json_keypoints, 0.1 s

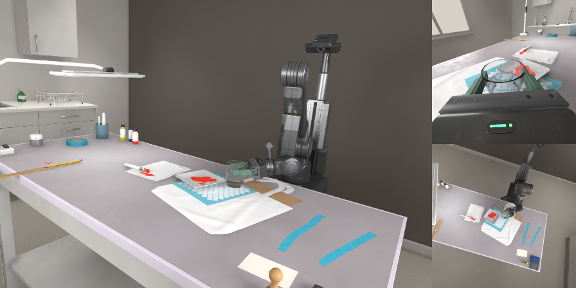R 507 -92 87, 64 -76 -12, -77 -64 0, 76. Camera 1458 490 450, -79 -57 -23, -59 80 7
{"arm": {"points": [431.1, -0.5, 101.6, 544.3, -61.0, 86.4, 470.3, -122.9, 86.9]}}

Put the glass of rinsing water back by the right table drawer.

{"arm": {"points": [430.8, -6.8, 126.6, 540.3, -70.5, 111.9, 473.8, -126.0, 112.2]}}
